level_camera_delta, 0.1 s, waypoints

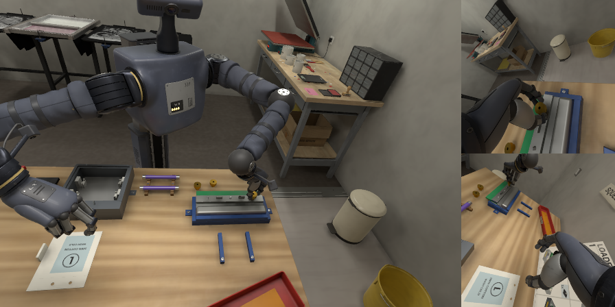R -282 470 295, 1 100 0, 100 -1 -8, 62, tips 15 8 125, 24 86 125, 6 86 125, -10 40 66, -22 39 60. L 163 601 553, 0 100 0, -66 0 -75, 22, tips 15 -27 125, 24 -64 125, 7 -65 126, -10 -40 66, -21 -39 59. Base. Camera 670, 8 61 78, 99 -13 0

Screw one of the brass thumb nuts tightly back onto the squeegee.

R501500500500501501501t500500500i500500500m500500500r500500500l500500500 L500501500500501500501t500497499i499497500m499498499r500501500l500500499 B500500500
